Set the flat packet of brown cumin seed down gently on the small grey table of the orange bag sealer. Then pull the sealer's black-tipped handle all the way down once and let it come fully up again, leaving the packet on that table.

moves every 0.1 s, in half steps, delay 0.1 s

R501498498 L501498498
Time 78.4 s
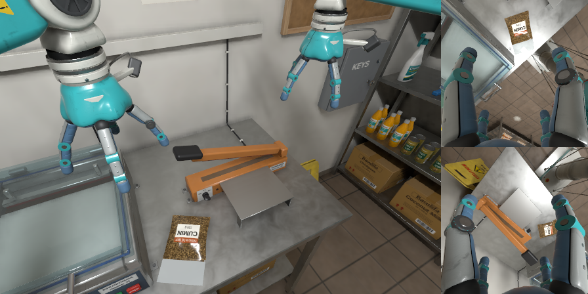C540 R552560372500600501409500458126t500427623i572500623m500572623r428500623e609520328 L459559317500600501591500542126t500573623i573500623m500427623r427500623e428520253

R501502498e501510504 L501502498e494514504
R501516498e503532509 L501516498e488540511
R501532498e505552512 L501532498e487564515
R500544500e506564515 L500544500e486576517
R501552498e508566515 L501552498e484576516
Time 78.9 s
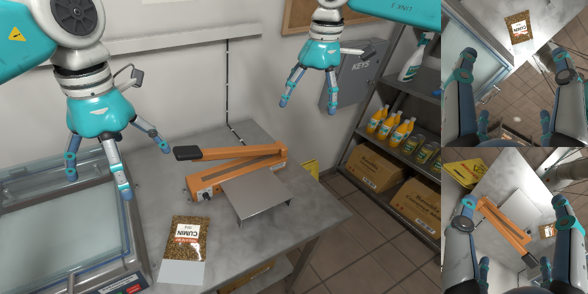C540 R552567372500600500409500458126t500427623i572500623m500572623r428500623e610530330 L459567317500600501591500542126t500573623i573500623m500427623r427500623e426532256

R501544498e505558512 L501544498e490564511
R503536499e503554509 L501538498e494558511
R503534497e501552509 L503534497e494556511
R501532496e501554509 L503532497e496558511
R501522498e497550510 L501522498e499552510
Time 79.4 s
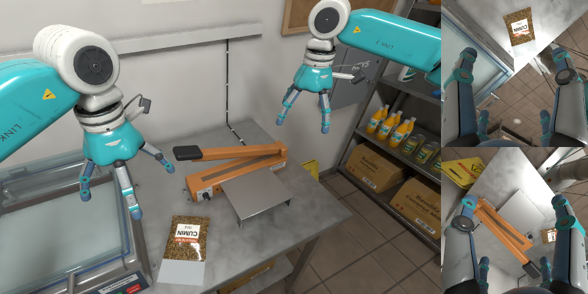C540 R552579372500600500409500458126t500427623i572500623m500572623r428500623e611545333 L459578317500600501591500542126t500573623i573500623m500427623r427500623e424549259

Re498532508 Le499532508
R501498496
hold
hold
hold
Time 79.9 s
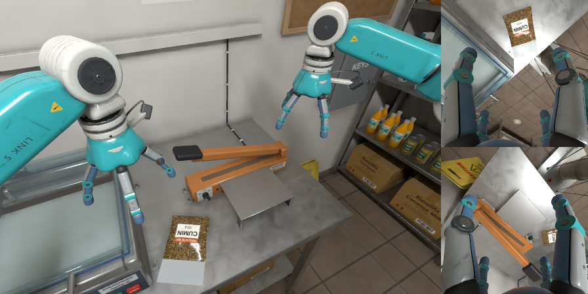C540 R553580372500600501409500458126t500427623i572500623m500572623r428500623e610549334 L459579317500600501591500542126t500573623i573500623m500427623r427500623e424552260

hold
Ri505500498r495500498
Ri512500494r488500494
Ri517500491r483500491
Ri513500493r487500493
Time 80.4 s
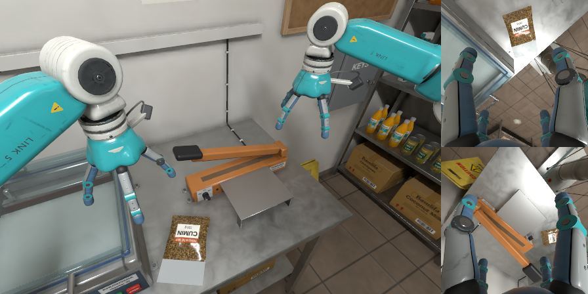C540 R553580372500600500409500458126t500427623i582500619m500572623r418500619e610549334 L459579317500600501591500542126t500573623i573500623m500427623r427500623e424553260

Ri511500492r489500492
Ri506500495r494500495
Ri506500495r494500495
Ri506500495r494500495
R499498497500498500500 L497498495
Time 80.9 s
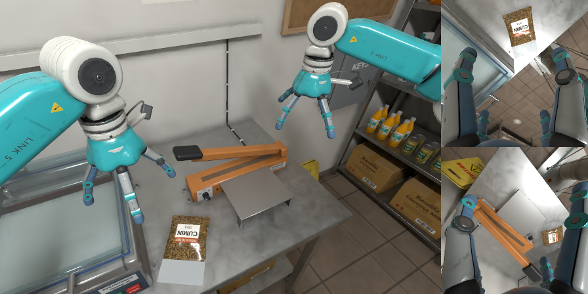C540 R553580372500600500409500458126t500427623i594500610m500572623r406500610e610549334 L459579317500600501591500542126t500573623i573500623m500427623r427500623e424553260

R491504495500490500500i502500498r498500498 L485496487e489494484
R482510490500482500500 L470496477e480484466
R473518485500474500500 L459498470e473478453
R468522483500468500500 L455498464e472476449
R464526482500466500500 L454496466e474480450
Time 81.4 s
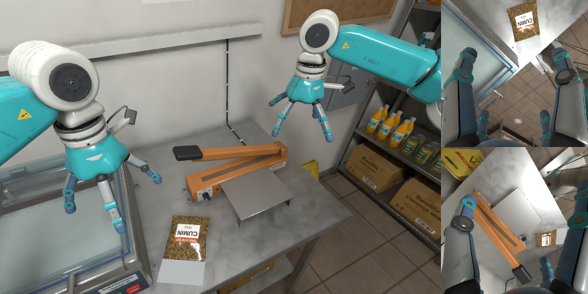C540 R547584370500600500419500442126t500427623i596500609m500572623r404500609e608551335 L451579311500600501591500542126t500573623i573500623m500427623r427500623e418548251

R464526482500464500500 L456496469e476492457
R464526482500464500500 L464498474
R464526482500464500500 L476498482
R464526482499462502500 L490498491
R464526482501464503500
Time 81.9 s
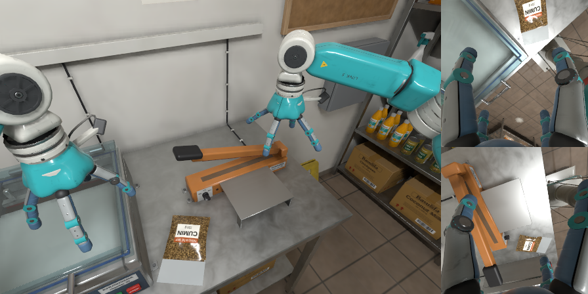C540 R537592365500600500443500418126t500427623i596500608m500572623r404500608e602554338 L442580306500600501591500542126t500573623i573500623m500427623r427500623e414548243

R464526482502464501500
R464524482500464500500 L501496498
R464524482500464500500
R463526484500464500500
R464526482500464500500
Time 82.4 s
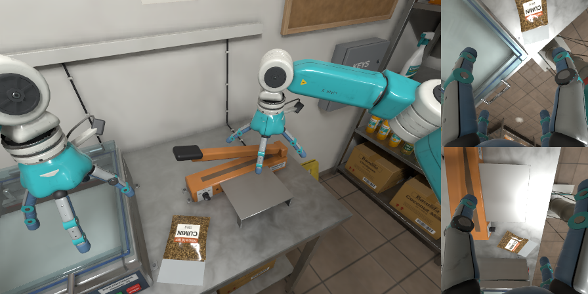C540 R526600361500600501475501403126t500427623i596500608m500572623r404500608e594558339 L442579306500600501591500542126t500573623i573500623m500427623r427500623e414548243

R462524481500464500500
R464524482500464500500
R464526482500464500500
R464526482499464502500
R464526482499464502500
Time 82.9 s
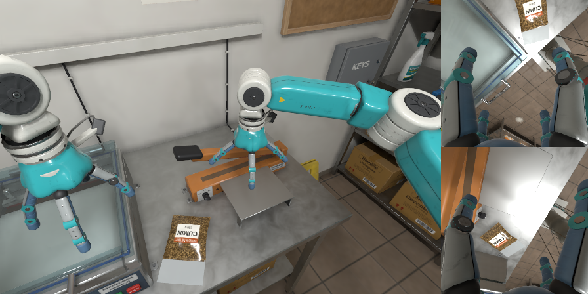C540 R516608357500600500509500400126t500427623i596500608m500572623r404500608e586563340 L442579306500600501591500542126t500573623i573500623m500427623r427500623e414548243

R464524482500464500500
R464524482500464500500
R462526481502464501500
R463526484502464501500
R464526482500462500500
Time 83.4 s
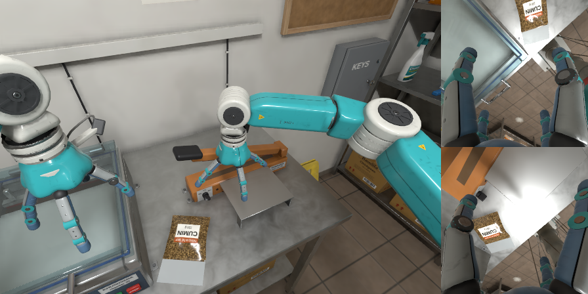C540 R505615352500600501542500409126t500427623i596500608m500572623r404500608e576567339 L442579306500600501591500542126t500573623i573500623m500427623r427500623e414548243

R464526482500462500500
R464526482499464502500
R464526482499464502500
R464526482500464500500
R463528484502464501500
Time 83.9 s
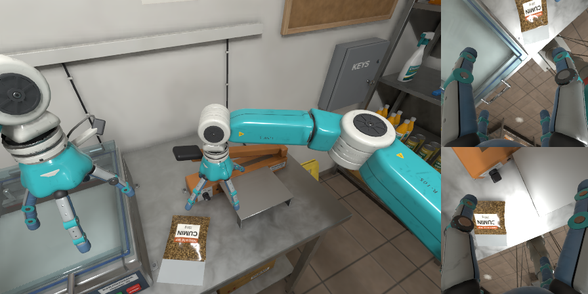C540 R495623348500600500571500430126t500427623i596500608m500572623r404500608e566572337 L442579306500600501591500542126t500573623i573500623m500427623r427500623e414548243

R462530481502464501500
R464532482500464500500
R463534484500464500500
R463536484499464502500
R464536482499464502500
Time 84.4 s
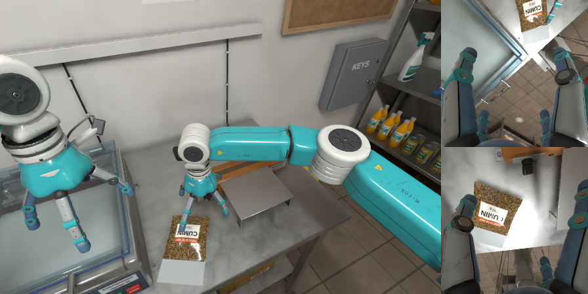C540 R485633344500600500591500458126t500427623i596500608m500572623r404500608e556579333 L442579306500600501591500542126t500573623i573500623m500427623r427500623e414548243

R464536482500464500500
R462538481502464501500
R464542482502466501500
R471556486500472500500
R480566491499480502500
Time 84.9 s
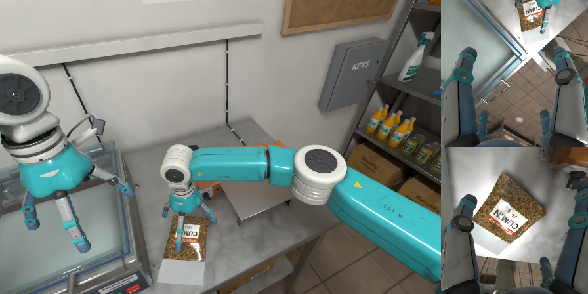C540 R475646340501600500599499489126t500427623i596500608m500572623r404500608e545587325 L442579306500600501591500542126t500573623i573500623m500427623r427500623e414548243

R489556494499490502500
R497536497
R501516498502500501500
hold
hold
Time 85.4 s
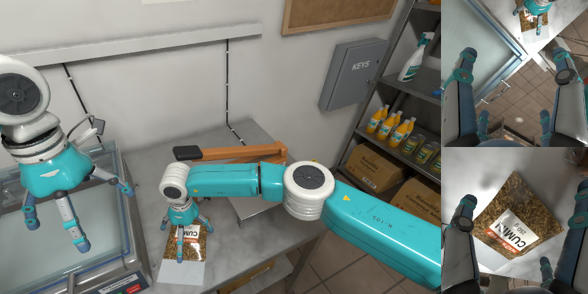C540 R474655339500600500600500494126t500427623i596500608m500572623r404500608e544592323 L442579306500600501591500542126t500573623i573500623m500427623r427500623e414548243

hold
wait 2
R501492496 L501496496
L501494496
hold
hold
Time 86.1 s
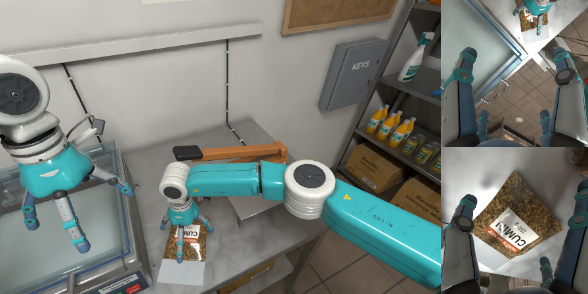C540 R474655339500600500600500494126t500427623i596500608m500572623r404500608e544592323 L442579306500600501591500542126t500573623i573500623m500427623r427500623e414547243

hold
R502500501
R500504500
R500508500
R501510498
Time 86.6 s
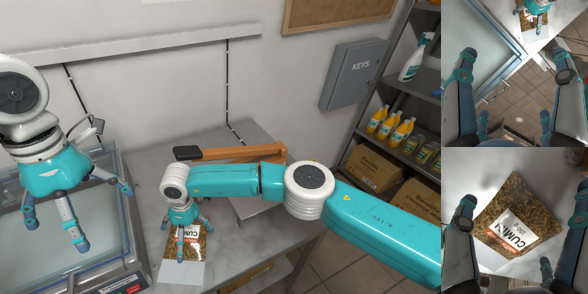C540 R474656339500600500600500493126t500427623i596500608m500572623r404500608e543592323 L442579306500600501591500542126t500573623i573500623m500427623r427500623e414547243

R501508498
R499508497500502500500
R499508497
R501510498
R500508500
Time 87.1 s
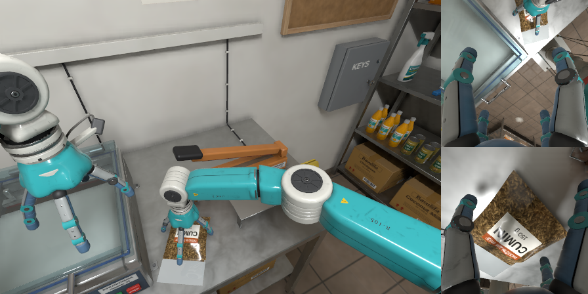C540 R473659339500600500600500492126t500427623i596500608m500572623r404500608e543594322 L442579306500600501591500542126t500573623i573500623m500427623r427500623e414547243

R501508498
R501508498
R501508498
R501508498
R501508498
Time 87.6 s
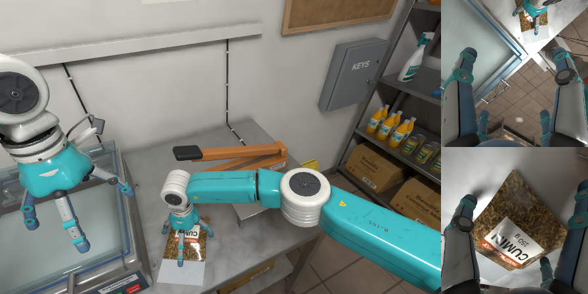C540 R473662339500600500600500492126t500427623i596500608m500572623r404500608e542596322 L442579306500600501591500542126t500573623i573500623m500427623r427500623e414547243

R500508500
R501508498
R503512499
R503516499
R501498498
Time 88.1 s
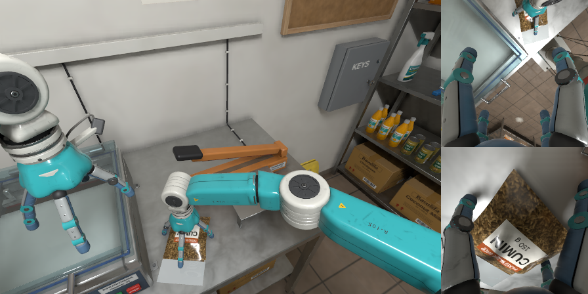C540 R473663339500600501600500493126t500427623i596500608m500574622r404500608e542597321 L443579305500600501591500542126t500573623i573500623m500427623r427500623e414547243

Rm500498501
hold
R503498499
Rm500498501
hold
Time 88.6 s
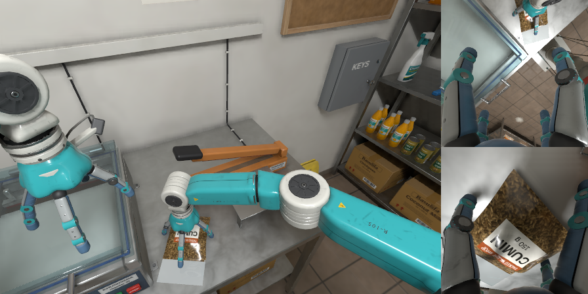C540 R473663339500600500600500493126t500427623i596500608m500573623r404500608e542597321 L442579306500600501591500542126t500573623i573500623m500427623r427500623e414547243

Rt500506500m500494500
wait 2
Rt500505500m500495500
Rt500505501m500494501
Rt500505501m500493501
Rt500505501m500499501
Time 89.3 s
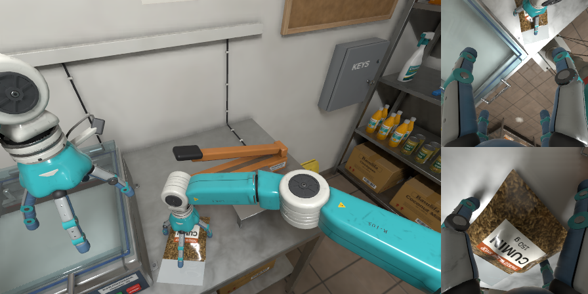C540 R473663339500600500600500492121t500433622i596500608m500568623r404500608e542597321 L442579306500600501591500542126t500573623i573500623m500427623r427500623e414547243

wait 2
Rt500504500
hold
Rt500501501m500499501
Rt500506502i498500501m500489502r502500501
Rt500513503i496500504m500478503r504500504
Rt500519502i495500504m500470502r505500504
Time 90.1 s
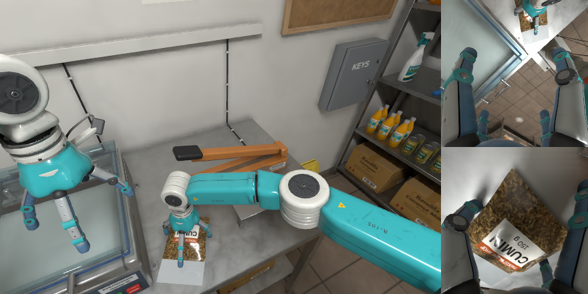C540 R473663339500600500600500492117t500436623i595500609m500566623r405500609e542596321 L443579306500600501591500542126t500573623i573500623m500427623r427500623e414547243

Ri495500504r505500504
R501500498t500520501i495500504r505500504
R503494499i495500504m500472502r505500504
R503484499i494500504r506500504
R501472498
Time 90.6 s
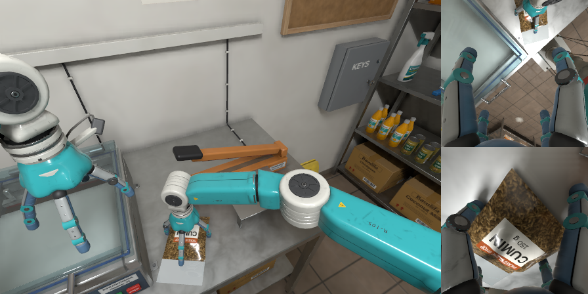C540 R473663339500600500600500493114t500437624i589500615m500565624r411500615e543596322 L442579306500600501591500542126t500573623i573500623m500427623r427500623e414548243

R501470498i494500504m500471502r506500504
R501480498i494500503r506500503
hold
Ri495500502r505500502
Ri495500502r505500502
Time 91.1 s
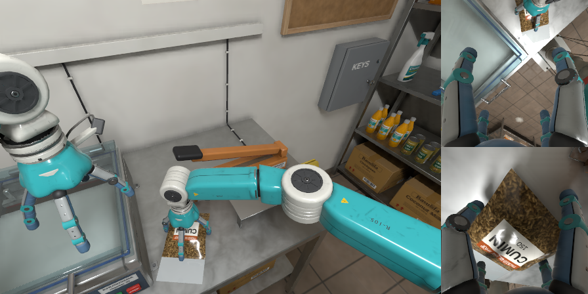C540 R473658339500600500600500492114t500437624i580500620m500565624r420500620e543594322 L442579306500600501591500542126t500573623i573500623m500427623r427500623e414547243

R506486500
R515466505
R528444511
R543422516500504500500
R547424517500512500500
